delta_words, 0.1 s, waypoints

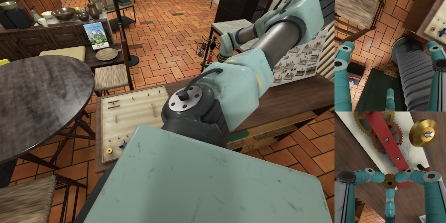R 270 521 586, 0 100 0, 65 0 76, 21, tips 0 -19 131, 16 9 132, -16 9 132. L -458 279 21, 0 100 0, 32 0 95, 142, tips 0 82 147, 71 -41 147, -71 -41 147. Base. Head -71 53. Camera 654, 0 80 60, 100 0 0

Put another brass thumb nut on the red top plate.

R right 67 down 1 away 4 ccw 9 close 14t500505497i491496495m510495494 L right 0 tipaway 0 B500500500 E502500
